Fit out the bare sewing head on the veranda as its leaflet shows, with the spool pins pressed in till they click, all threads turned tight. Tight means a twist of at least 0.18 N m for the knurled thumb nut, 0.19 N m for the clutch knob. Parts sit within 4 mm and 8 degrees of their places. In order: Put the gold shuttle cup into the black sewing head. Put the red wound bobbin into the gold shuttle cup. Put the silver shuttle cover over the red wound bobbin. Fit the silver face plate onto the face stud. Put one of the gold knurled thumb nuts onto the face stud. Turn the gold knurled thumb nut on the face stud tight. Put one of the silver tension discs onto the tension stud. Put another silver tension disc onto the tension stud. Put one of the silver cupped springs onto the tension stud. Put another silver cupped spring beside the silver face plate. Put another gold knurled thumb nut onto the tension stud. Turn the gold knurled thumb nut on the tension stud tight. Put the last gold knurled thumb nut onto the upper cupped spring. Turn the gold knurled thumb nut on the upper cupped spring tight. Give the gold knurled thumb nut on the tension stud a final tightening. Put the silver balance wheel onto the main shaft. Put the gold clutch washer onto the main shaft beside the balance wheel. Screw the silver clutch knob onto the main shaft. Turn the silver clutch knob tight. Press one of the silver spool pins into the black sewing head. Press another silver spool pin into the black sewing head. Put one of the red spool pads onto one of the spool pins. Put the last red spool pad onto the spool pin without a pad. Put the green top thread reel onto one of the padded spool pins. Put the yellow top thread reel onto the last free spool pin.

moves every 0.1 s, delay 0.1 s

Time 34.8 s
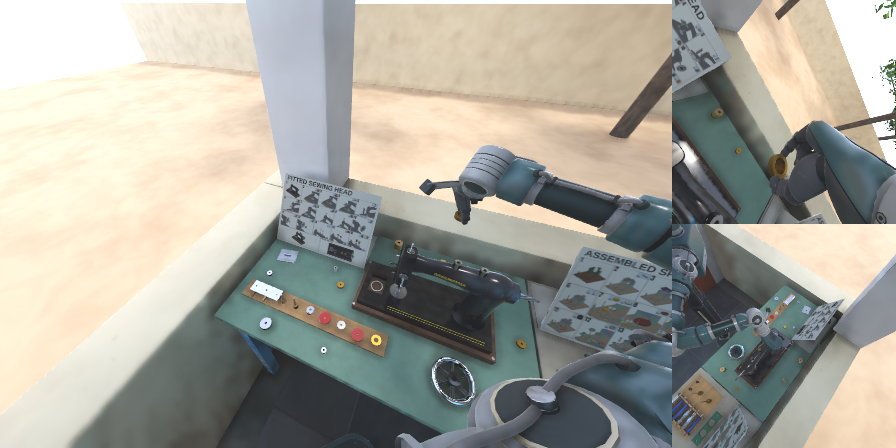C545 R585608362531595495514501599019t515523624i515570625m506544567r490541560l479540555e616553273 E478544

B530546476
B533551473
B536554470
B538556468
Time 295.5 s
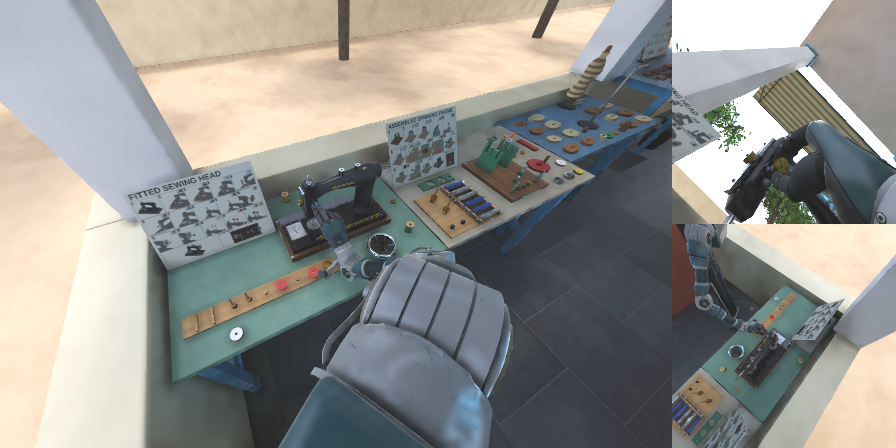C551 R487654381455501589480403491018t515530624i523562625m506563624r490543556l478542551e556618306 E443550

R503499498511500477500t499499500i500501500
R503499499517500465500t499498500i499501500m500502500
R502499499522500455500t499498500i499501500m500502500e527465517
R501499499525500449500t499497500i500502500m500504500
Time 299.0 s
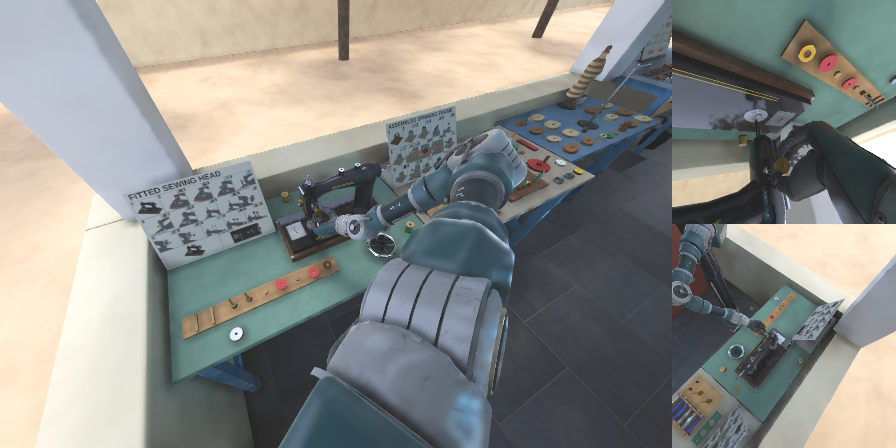C551 R489654382453504588444576466021t515529624i524564625m507567625r490540566l479539560e569566329 E443550

R500499497491500518500t501510497i499494498m499492498r500500499l500500499
R500500497495500509500t502521492i498486496m499487495r500500497l500500497
R500499498t503526490i498486495m499486494l501500497
Rt503523491i498488496m500488495r500500497
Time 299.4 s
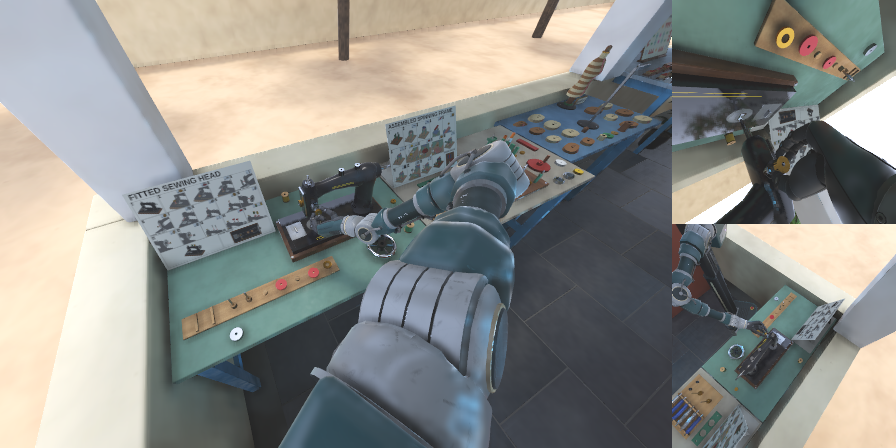C551 R489654382452504588431560460018t515531624i524563625m506565625r490540565l479539559e571569328 E443550

Rt502519493i499490497m500490496r500500497l501501497
hold
R500499498499500503500r500500497l500500498
R500499498494500514500i498490497r500500497l500500498
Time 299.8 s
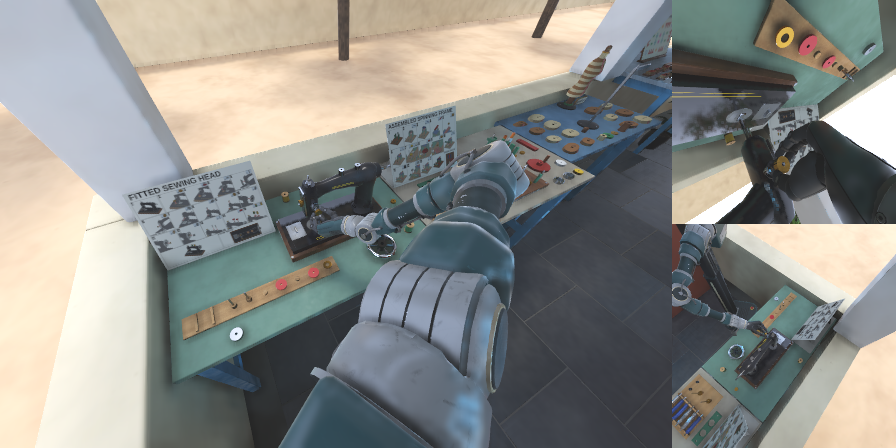C551 R489654382452504588431560459017t515532623i524563625m506565625r490540561l479540555e571568328 E443550

R500499498488500526500
R500499497486499529500
R499499497491499518500r500501498l500501498
hold
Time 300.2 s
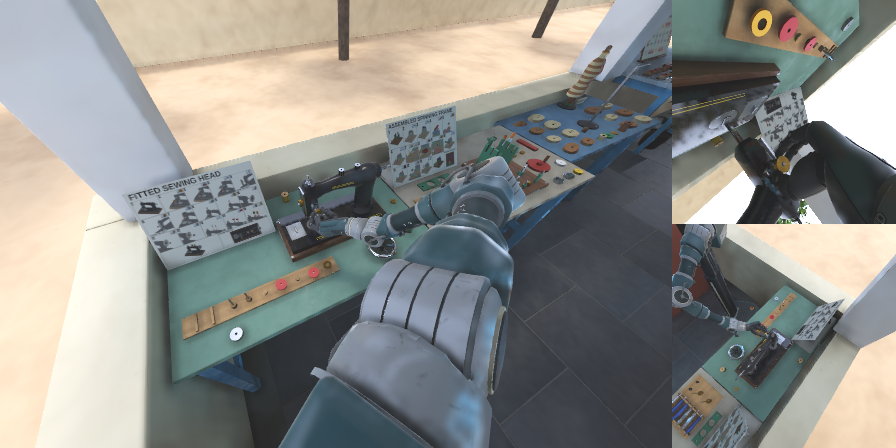C551 R488655382451502587416527452017t515532623i524563625m506565625r490540558l479540553e572577325 E443550

R500498497500500501500t503522492i498489496m499488496
Rt503525490i497487495m499487495r499501499l500501499
Rt504528489i497485495m499486494
R500498498497501506500t503529488r499502499
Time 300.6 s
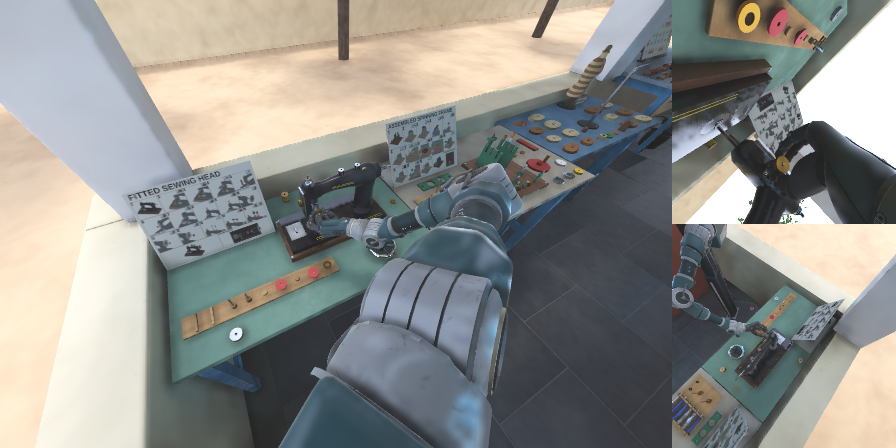C551 R488655382451502587416525452017t515532623i524563625m506564625r490541556l478541551e572577324 E443550

R500498498489501523500
R500498498484500534500
R499498497489499524500t502523491i498487495m500489495
Rt501519493i498489496m501491496
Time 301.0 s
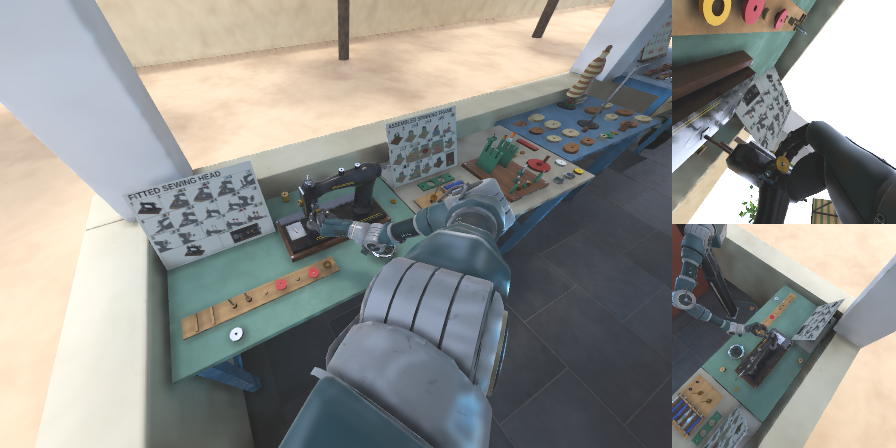C551 R488655382451501587413495451016t516532624i524563625m505564625r490543556l478542551e571586321 E443550

R500498497t501522492i498488496m501490496
R500498497500500500500t502526490i497487495m500489495
Rt502529488i497486495m499487495
Rm499487494
R500498498498500505500
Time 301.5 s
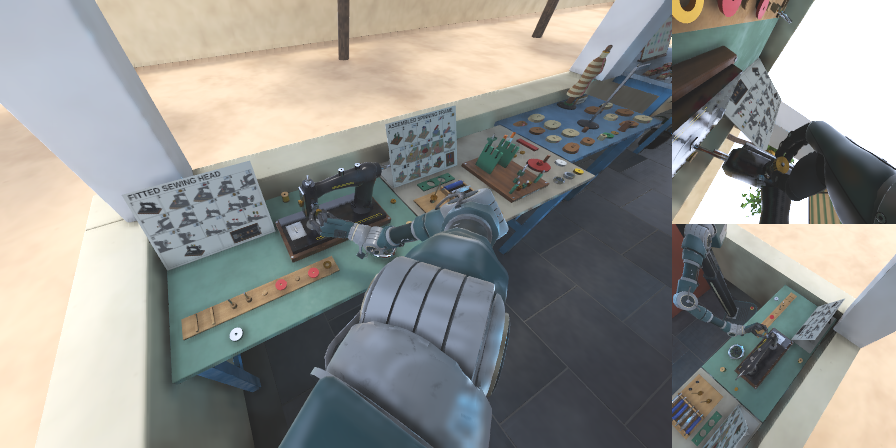C551 R488655382450500587414486451017t515531624i524563625m506564625r490543556l478542551e570589320 E443550

R500498498489501523500
R500498498484501533500
R500498497489500524500t502526489i498487495m500489495
Rt502529488i498486495m500488495
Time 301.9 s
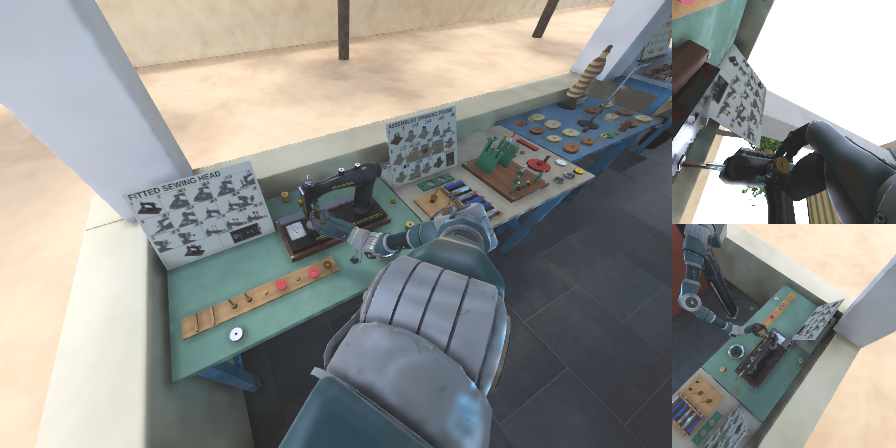C551 R488655382451499587421458455017t515531624i524563625m506564625r490543556l478542551e567597317 E443550

hold
R501497498500500500500
hold
hold
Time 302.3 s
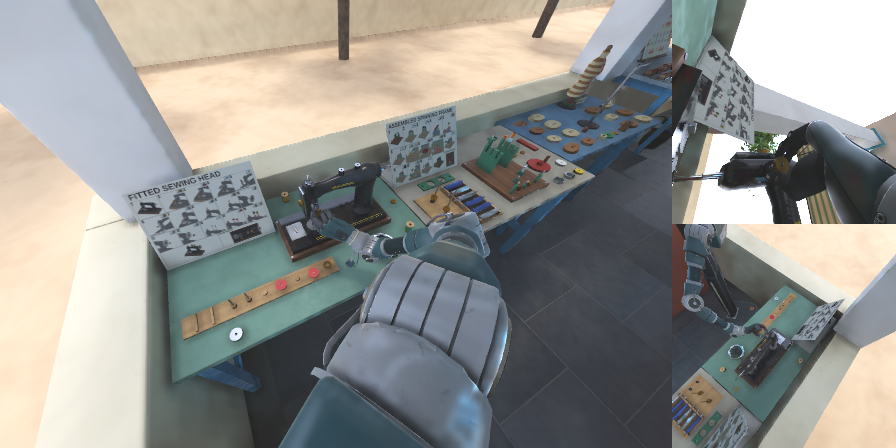C551 R488655381451498587425450457017t515531624i524562625m507564625r490543556l478542551e566600316 E443550

R500498498491501519500
R500498498483501535500
R500498498487500528500
R501497498495500511500
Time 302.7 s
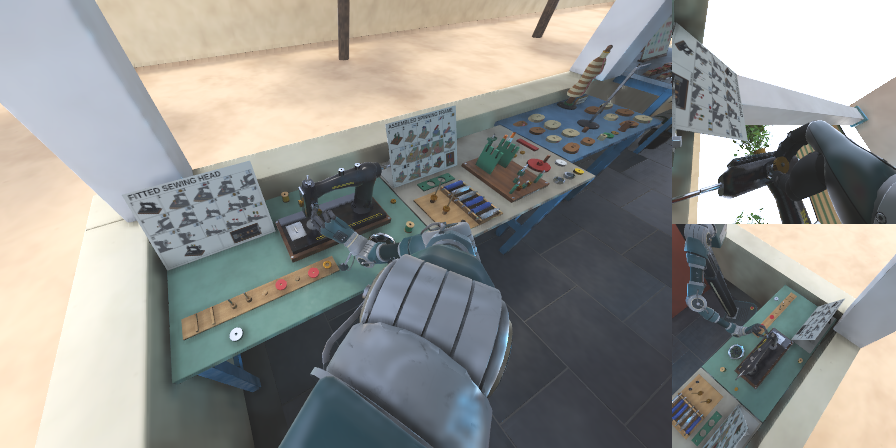C551 R487655381452497588444424467017t514531624i524562625m507564625r490543556l478542551e560609312 E443550

hold
hold
R501497498491501519500
R501497498483501535500
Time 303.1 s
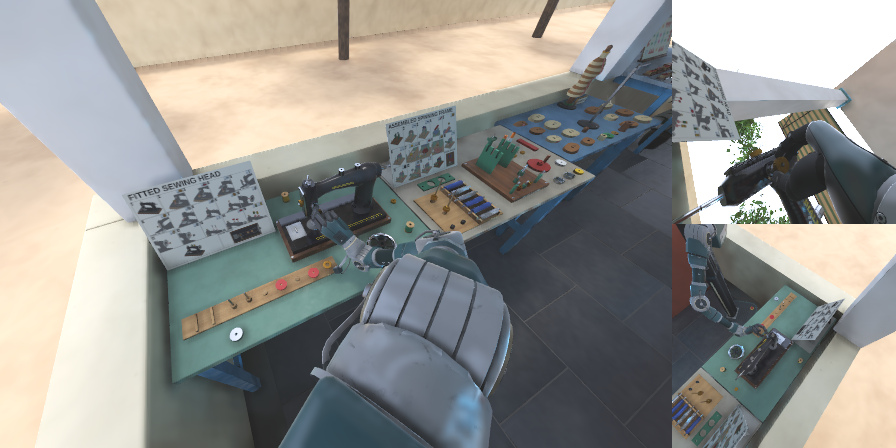C551 R487655381452497588448420469017t514531624i524562625m507564625r490543556l478542551e559612310 E443550

R501497498487501528500
R501497498495500512500
hold
Rt505530487m499487494
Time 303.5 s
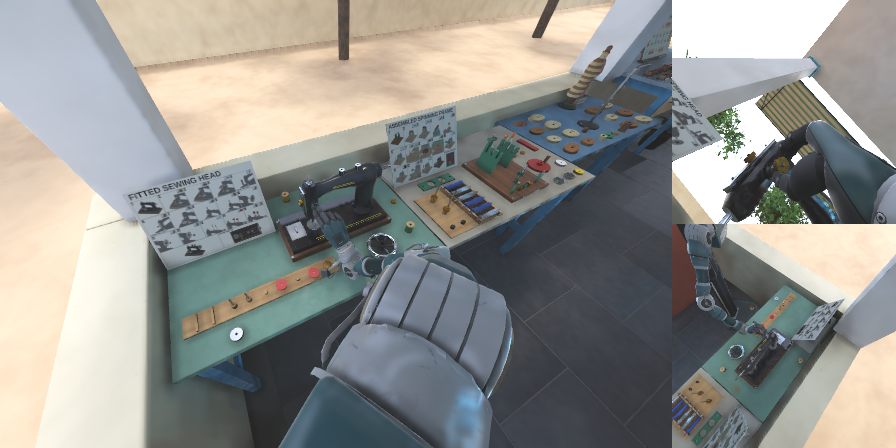C551 R487655381453496588477404484017t514531624i524561625m507564625r490543556l478542551e554617307 E443550

Rt503523492i498490497m499490496
R503497497t501508498i499497499m500497499
R503497496501501498500t500499500i500501500m500501500
R503498497504501492500t500499500i500501500
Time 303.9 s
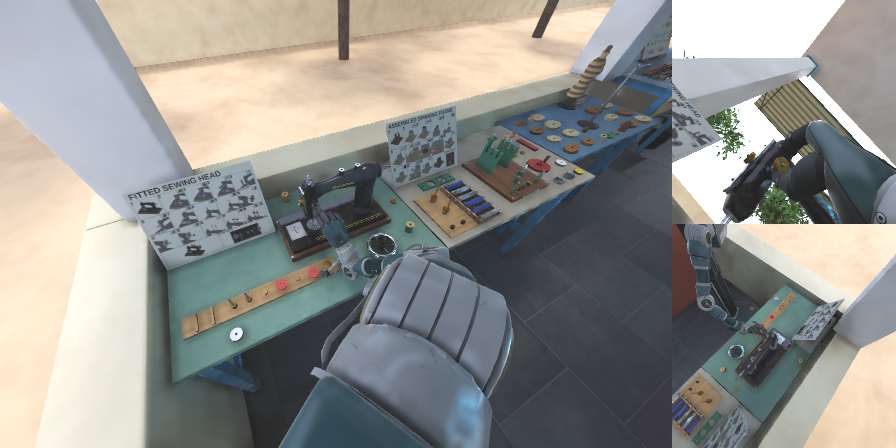C551 R487655381453496588478404484018t514530624i524562625m506564625r490543556l478542551e554617307 E443550

R503498498508501485500t500500499i500502500m500502500
R502499499513500474500t500500499i500503500m500503500
R501499500517500464500t500496500i500506500m500506500r500499501l500499501e524473514
R502499500520500459500t500493500i500507500m500506500r500499502
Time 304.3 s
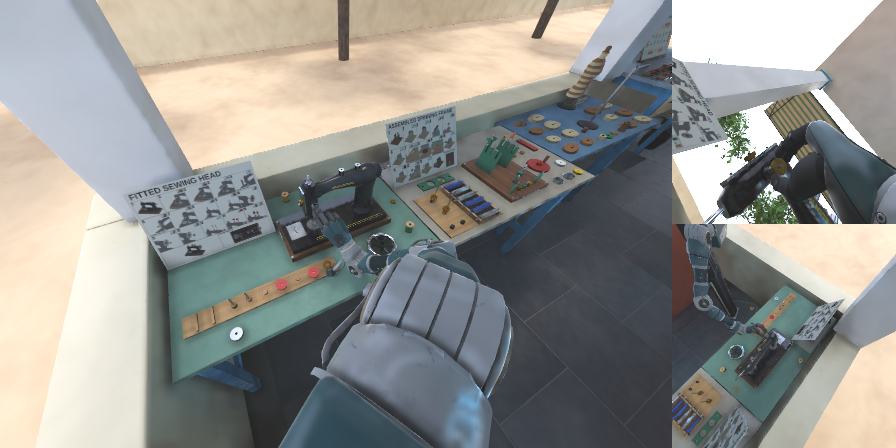C551 R487654381453496588459413474023t514527624i524564625m507566625r490543556l478542551e558613310 E443550

R501499499520500459500t500494500r500498506l500499504
R500499499520500459500t501498500i500503500r500499504
R500498499520500459500l501499506
R500498500520499459500r500498503
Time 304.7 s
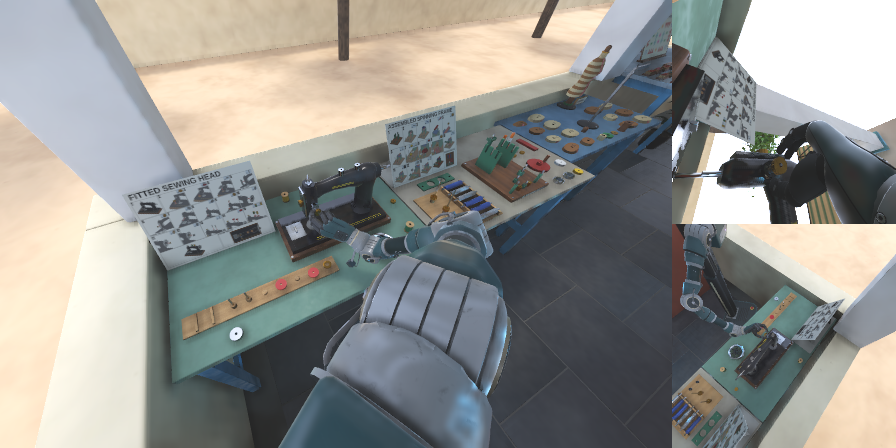C551 R488655381452499588420461455035t514521624i524571625m507572625r490541561l478540554e568597317 E443550

R499498501519499461500r500498503l500500503
R499499500512499475500r500499503l500500502
hold
Rr500501501
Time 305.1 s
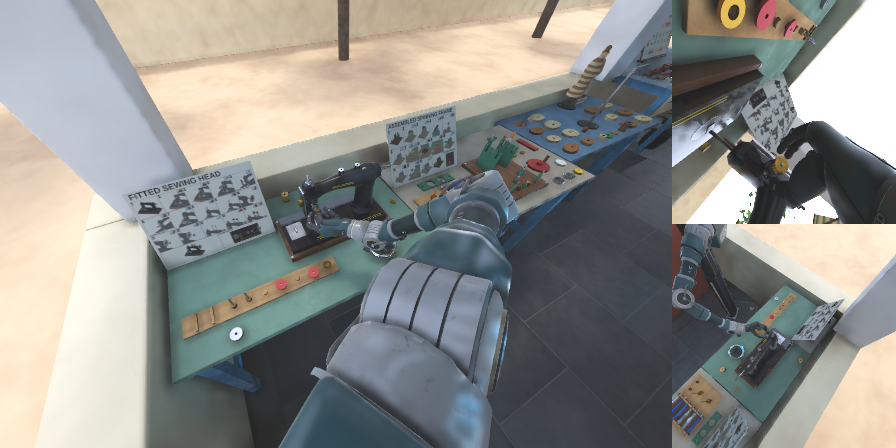C551 R488654382451502587415517451035t515522624i524571625m507572625r490539564l478540559e572580324 E443550

R500498499500500500500r500501501
Rr500501501
hold
Rt500502500i499498500m500497500r500500501
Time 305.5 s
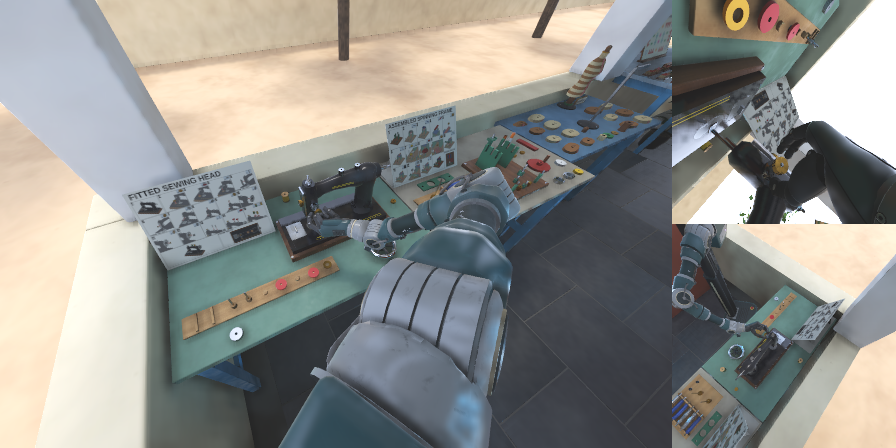C551 R488654382451502587415517451035t515522624i524571625m507572625r490540565l478539559e572579324 E443550

Rt500504500i499496500m500495500
R501500499499500502500i500496500
R501500499494501514500t500504500i500496500m500495500
R500500499487501528500t500503500i500496500m500495500
R499500498480500540500t500503500i500496500m500495500
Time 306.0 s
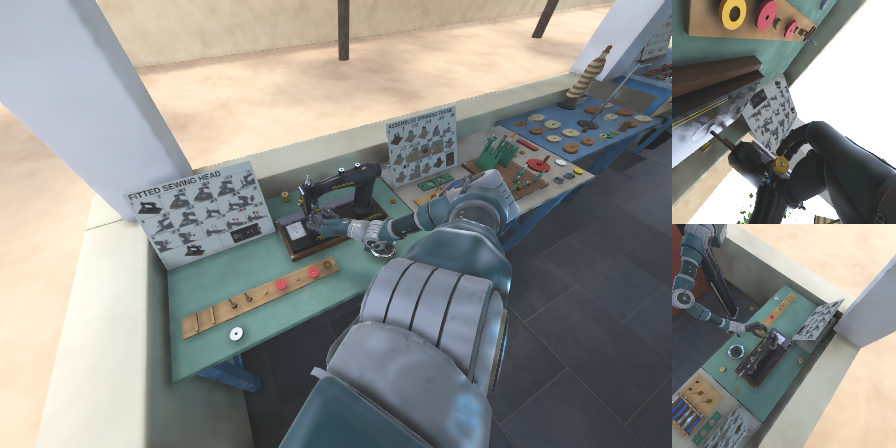C551 R488654382451501587413509451026t515526624i524567625m507567625r490540566l478539559e572582323 E443550

R499500498478499544500t500503500i500496500m500500499
R500500497486500530500t500503500i500501500m500501499
R500499498495500512500t500504499i499498499m499495498
Rt501516495i499492497m499489496r500501498l501500498
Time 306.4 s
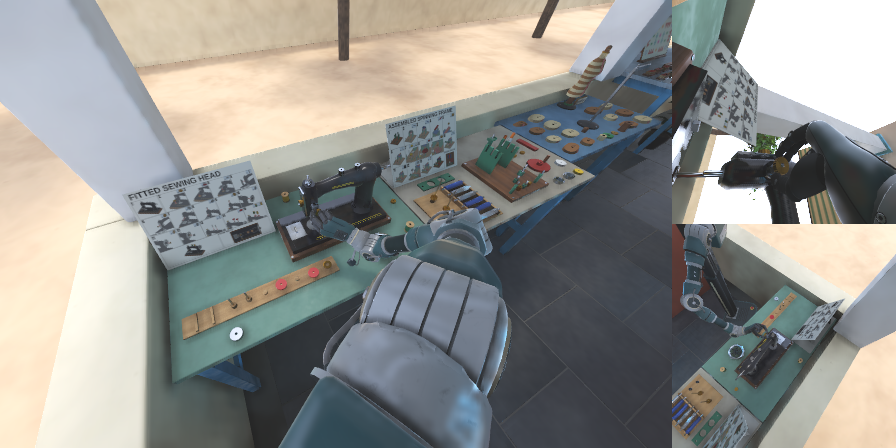C551 R488655381451499587424452456022t515528624i524564625m507566625r490540566l478539559e567599317 E443550

Rt503525491i498486496m499485495r500500497
R500499498499501503500t503526490i498487496r500500497l501501497
R500499498490501519500t502527490i498487496m500487495r500500497
R500499498483500534500t502527489m500486494r500500497l501500498
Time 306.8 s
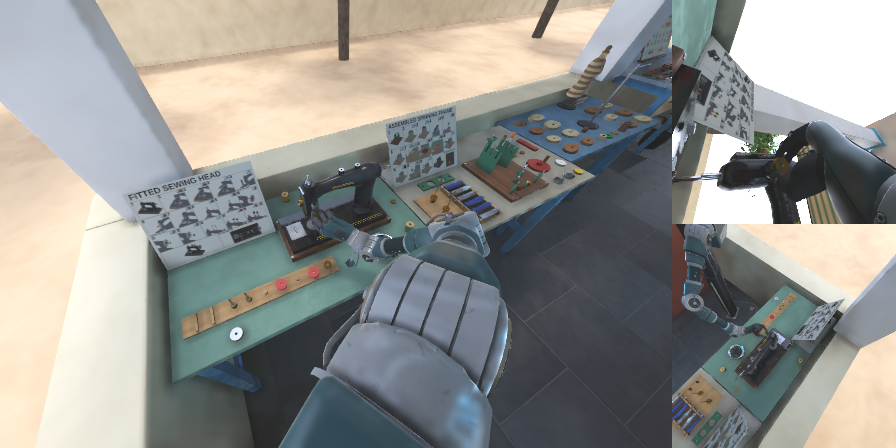C551 R488655382451498587425449457017t516530624i524562625m506563625r490540563l479540557e566600316 E443550

R500499498487500527500t502528489i498486495r500500497l500500498
Rt503530487m499485493r500500497l500500498
Rl500500498
Rt505530487r500501497l500501498
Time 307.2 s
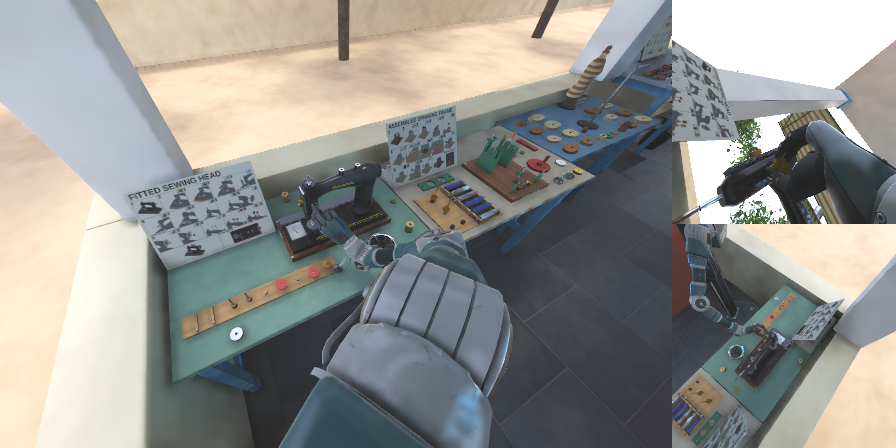C551 R487655382452497588447422468017t514531624i524562625m507563625r490540559l479540554e560610312 E443550

hold
hold
Rt505529488r500501499l500501498
R501498498
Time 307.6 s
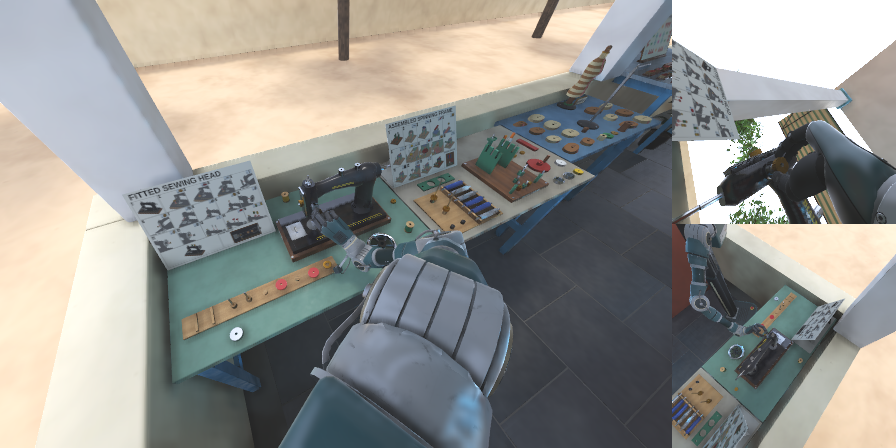C551 R487655382452497588446422468016t514531624i524562625m507563625r490541557l478541552e560610312 E443550

hold
Rr499501499
hold
hold
R500498498491500520500
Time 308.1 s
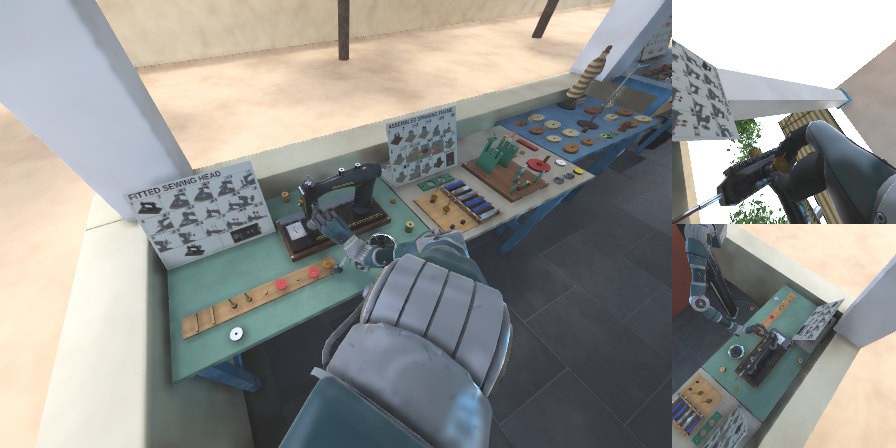C551 R487654381452497588446422468017t515530624i524562625m507562625r490542556l478542551e561609312 E443550

R500498498483500536500
R500499497486500529500
hold
hold
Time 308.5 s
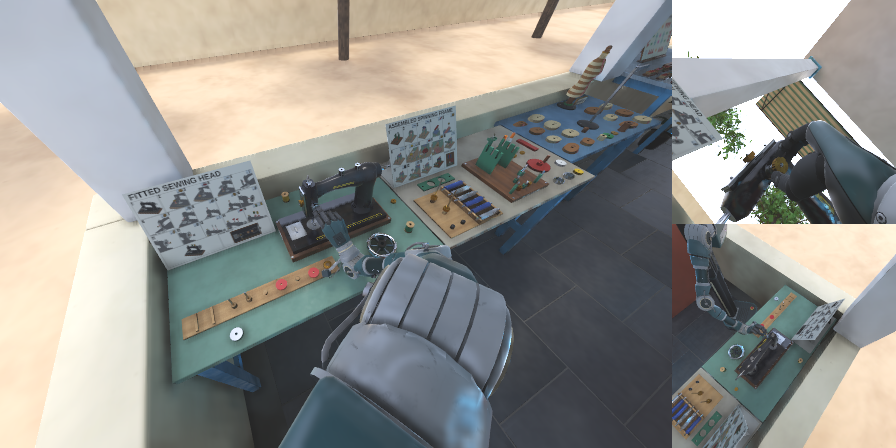C551 R487654381454496588477404484017t516530624i525562625m507562625r489542556l478542551e554617308 E443550

hold
R501498497t501516495i498493498m499493497
R502498496501500499500t499500500i500499500m500499500
R502498496504500493500t500499500i500501500m500501500
R502498496508500485500t500499500i500502500m501502500
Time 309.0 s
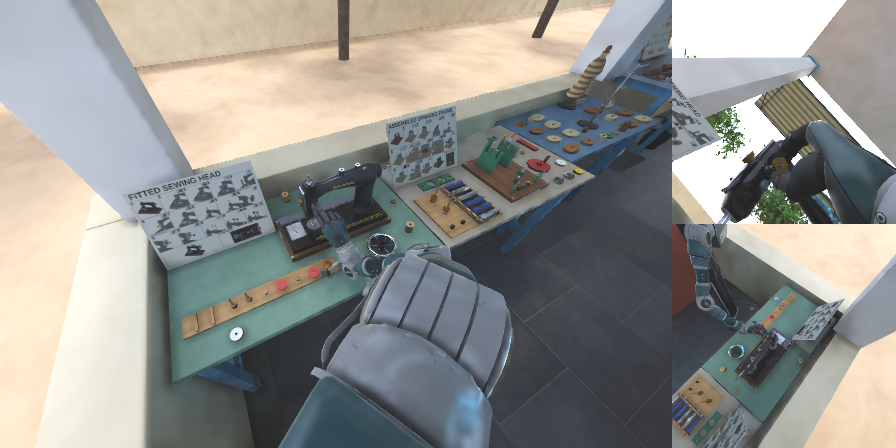C551 R487654381454496588477404484018t515529624i524562625m506562625r489542556l478542551e555617308 E443550

R502499497513500473500t500500499i500502500m500503500e518483508
R501499499518500464500t500499499i500503500m500503500
R501499499520500460500t500494500i500507500m500507500r500500503l500498503
R500499499520500459500i499507500r500499504l500499503
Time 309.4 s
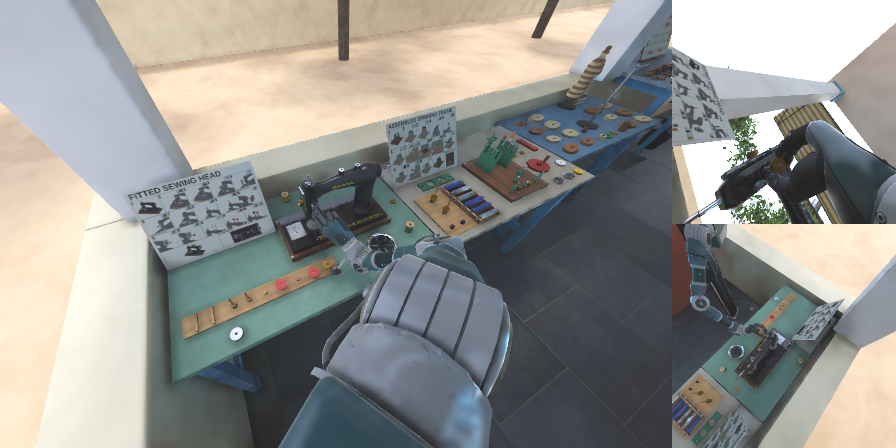C551 R488654381453497588446422468023t516527624i525565625m507565625r489542556l478542551e561610311 E443550

R500499499520500459500t499496500i499505500r501497504l501498506
R500498499520499459500t499499500r500499505l501500504
R500499500520499459500r500500504l500500503
R499498501519499461500r500500504l500500502
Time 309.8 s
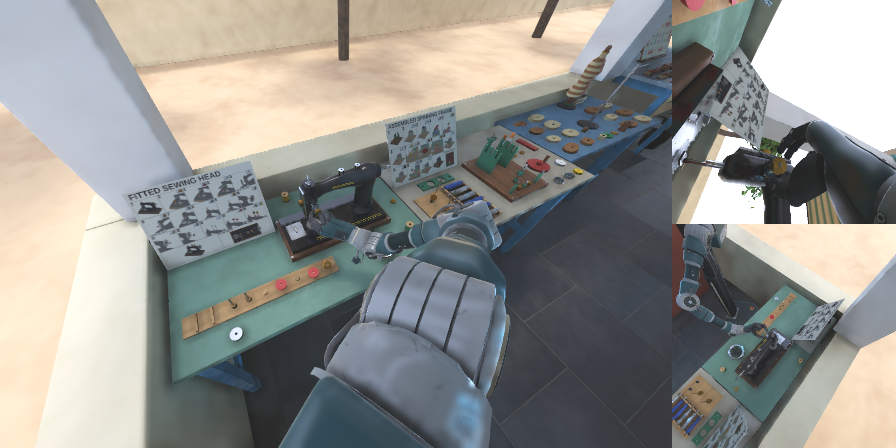C551 R488654381451499587415476453035t515521624i524572625m507571625r490540561l478540556e570592319 E443550

R499499500512499475500r500500502
Rr500500502
R500500498501500499500l501500501
Rr500500501
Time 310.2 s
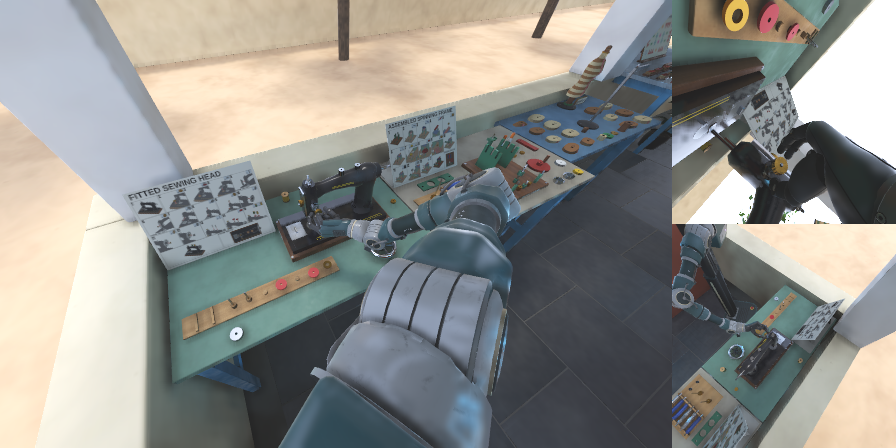C551 R488654382450502587415517451035t515521624i524572625m507571625r490540565l478540558e572579324 E443550

R500499499500500500500
Rt500502500i500498500m499497500l500499501
Rt500505500i500496500m499495500
R501499499499501502500i500496500m500495500
R501499499493501514500t500504500i500496500m500495500
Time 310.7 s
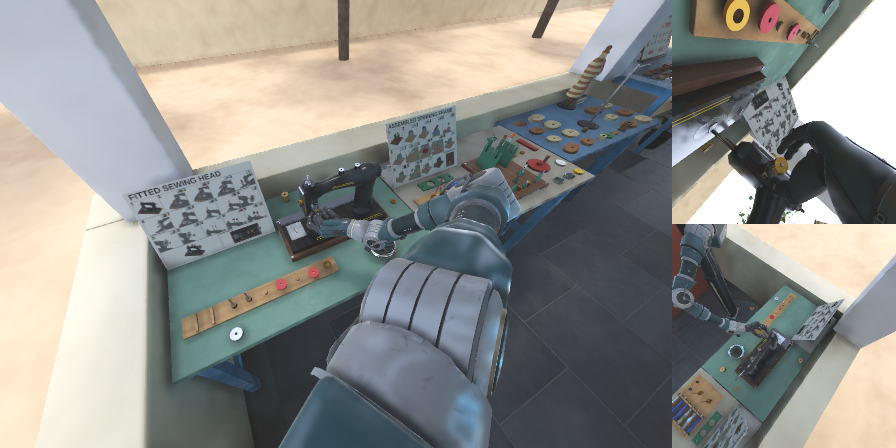C551 R488654382450502587415517451029t515524624i524569625m506568625r490540566l479539560e572580324 E443550

R500500499486500528500t500504500i500496500m500495500
R499500498481500540500i500496500m500499500
R499500498479500544500t500504500i500496500m500500499
R499500497486500530500t500504500i500501500
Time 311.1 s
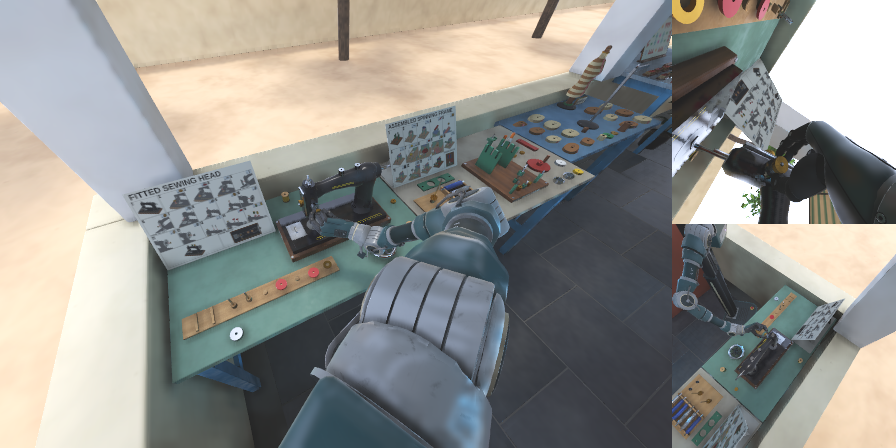C551 R488654382451500587415478452022t515528624i524566625m506565626r490540566l479539560e570591320 E443550

R500499498495500513500t500499500i500499500m500499500
Rt502511497i499494499m500494499r500500499l500500499
R500499498500500500500t502521493i498489497m500489496r500500497l501500497
Rt502519494m500491496
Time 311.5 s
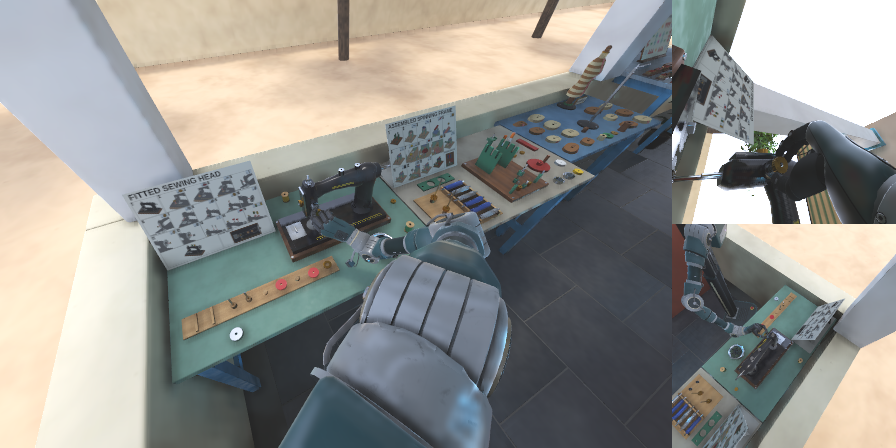C551 R488655381451498587425450457021t515529624i524565626m506565625r490540566l478539559e566600316 E443550

Rt503522493i498489496m499490496r500500497l501501497
Rm499491496r500500497l501501497
hold
R500499499495500510500r500500497l500500498
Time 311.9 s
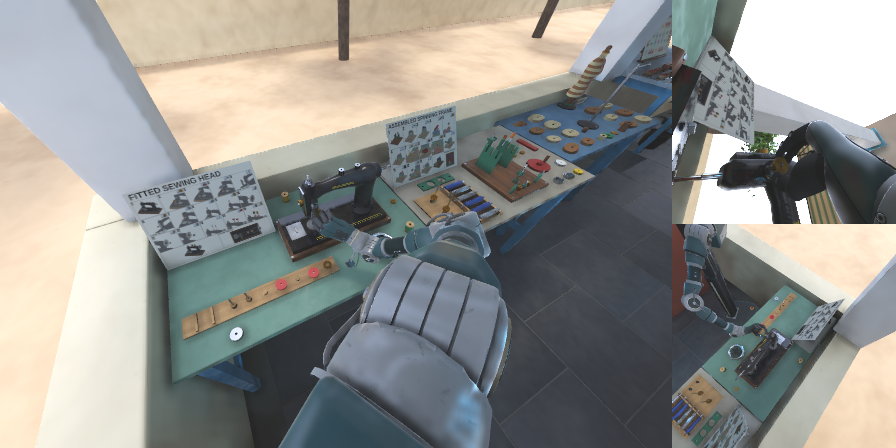C551 R488655381451498587425451457018t515530624i523563625m506563625r490540562l479540556e566600316 E443550

R500499499486500529500
R499499498484500532500t502521493r500501497l500500498
R499499498491500519500l500501498
Rt502524491i499488496m500490496r500501498
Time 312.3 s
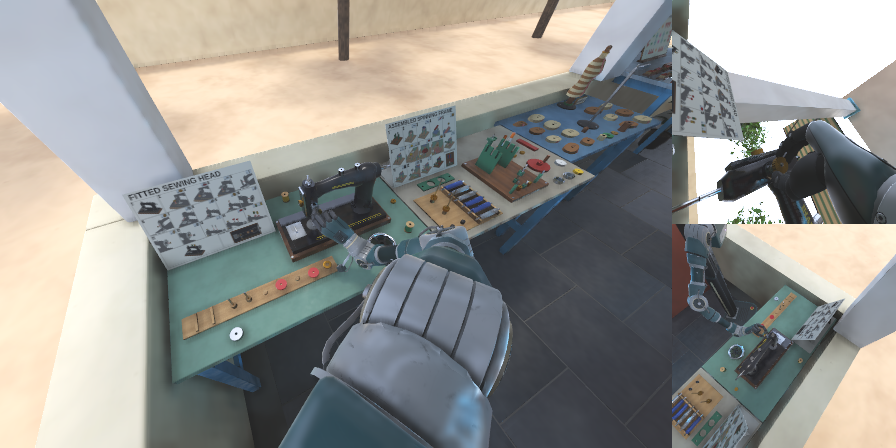C551 R487655381452497588445423468018t515531624i523563625m506563625r490541558l479540553e560609312 E443550

Rt503527489i498487495m500488495r500501498l500501499
Rt502520493i499490497m500491497l500501499
R500498498495500510500i498490497r499501499
R500498498486500528500m500491496r499501499
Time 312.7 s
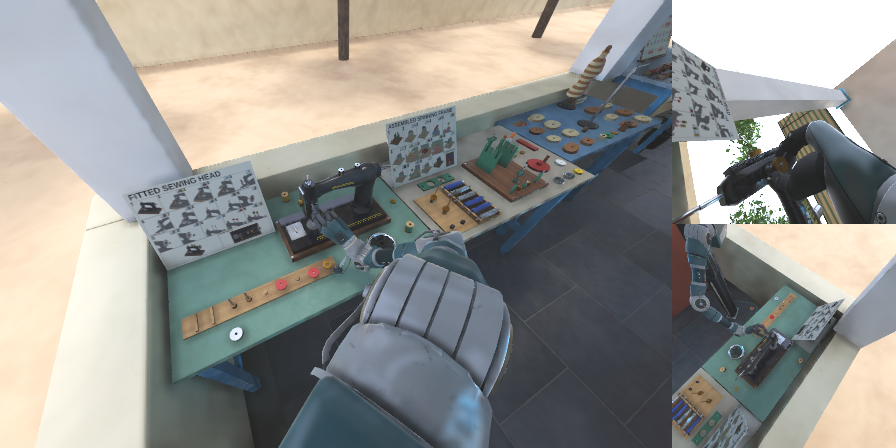C551 R487655381452497588447421468017t514531624i524563625m506563625r490542556l478541551e560610312 E443550

R499498498485501532500
R500498498492501519500t502524491i498488496m500489495r500501500
Rt503527489i498487496m499488495
R501498498500500501500t504530487i498486495m499487494
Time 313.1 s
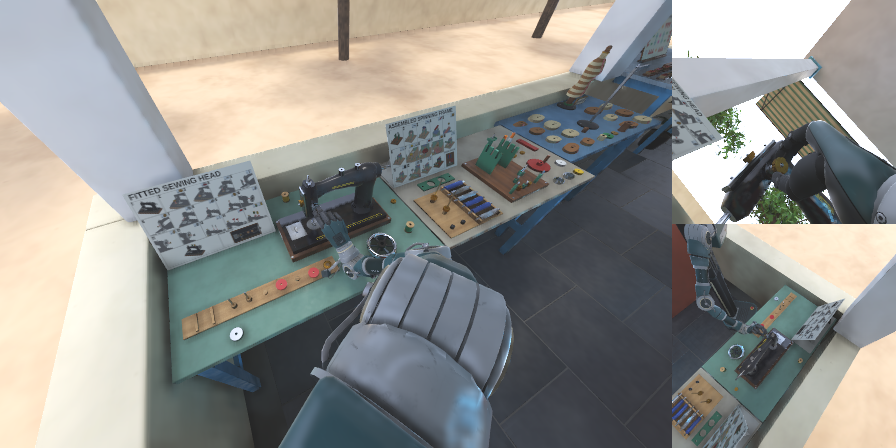C551 R487654381454496589476404483018t514530624i524563625m506563625r490542556l478542551e554617308 E443550

Rt503523492i498490497m499490496r500501499
Rt502512496i499495498m500495498
R502498497t500499500i499500500m501500500r500499500
R502498496502500496500t500499500i500501500m501501500r500499500
R502499497505500489500t500499500i500502500m500502500
